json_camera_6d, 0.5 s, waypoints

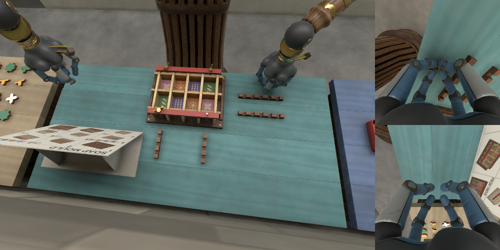R -479 -198 757, 6 34 94, -77 61 -17, 28, tips 0 -24 178, 24 0 179, 0 24 179, -24 0 179. L 368 -187 856, 6 34 94, 88 42 -21, 13, tips 0 15 179, 16 0 178, 0 -17 178, -16 0 179. Base. Camera 1604, -6 -33 -94
{"right": {"position": [-0.479, -0.198, 0.757], "rotation": [0.631, 0.715, -0.301, -0.774, 0.610, -0.170], "gripper": 0.028, "thumb": [0.000, -0.024, 0.178], "index": [0.024, 0.000, 0.179], "middle": [0.000, 0.024, 0.179], "ring": [-0.024, 0.000, 0.179]}, "left": {"position": [0.368, -0.187, 0.856], "rotation": [0.465, -0.843, 0.270, 0.883, 0.419, -0.211], "gripper": 0.013, "thumb": [0.000, 0.015, 0.179], "index": [0.016, 0.000, 0.178], "middle": [0.000, -0.017, 0.178], "ring": [-0.016, 0.000, 0.179]}, "base": [0.000, 0.000, 0.000]}

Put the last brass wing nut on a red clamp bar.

{"right": {"position": [-0.478, -0.198, 0.757], "rotation": [0.631, 0.715, -0.301, -0.774, 0.610, -0.170], "gripper": 0.028, "thumb": [0.000, -0.024, 0.178], "index": [0.023, 0.000, 0.179], "middle": [0.000, 0.023, 0.179], "ring": [-0.024, 0.000, 0.179]}, "left": {"position": [0.366, -0.191, 0.845], "rotation": [0.449, -0.851, 0.272, 0.891, 0.404, -0.206], "gripper": 0.000, "thumb": [0.000, 0.008, 0.174], "index": [0.005, 0.000, 0.172], "middle": [0.000, -0.006, 0.172], "ring": [-0.005, 0.000, 0.172]}, "base": [0.000, 0.000, 0.000]}
